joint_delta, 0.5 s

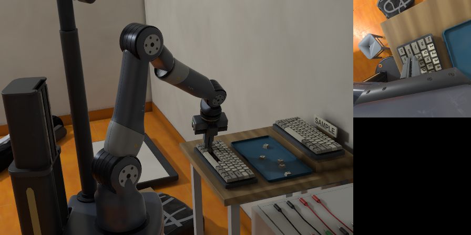R joints -41 24 101 25 49 -78, 326 326 45, -9 33 -94, 97 24 -1, 3. Torso joints 373. Camera 300 -1347 816, -4 93 -37, 100 2 -6

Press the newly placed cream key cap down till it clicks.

R497507503498487500503
